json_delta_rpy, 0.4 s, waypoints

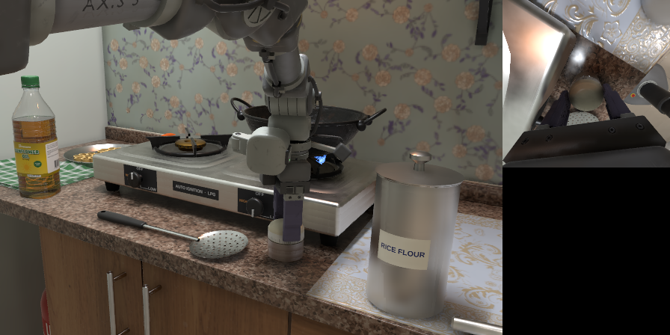R 684 39 896, 0 0 -100, -76 -65 0, 61. Camera 16 -292 1201, 83 50 -26, 52 -85 2

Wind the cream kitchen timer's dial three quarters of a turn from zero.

{"arm": {"position": {"x": -0.8, "y": 0.2, "z": -15.2}, "rotation": {"roll": -0.1, "pitch": 0.4, "yaw": -53.7}, "grip": 0.54}}
